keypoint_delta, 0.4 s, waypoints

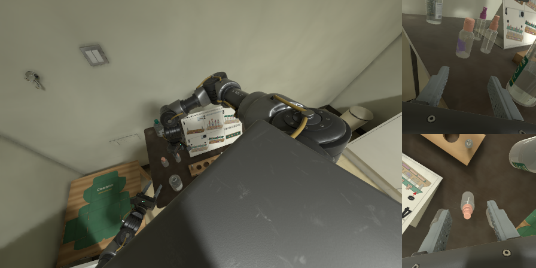R -129 702 370, 0 100 0, -39 0 -92, 53. L -270 815 213, 30 22 93, 95 0 -30, 58. Base. Head -44 54. Camera 865, 0 81 58, 100 0 0

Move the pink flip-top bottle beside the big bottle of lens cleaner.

R393543492496500501501500499 B500500500 E501500
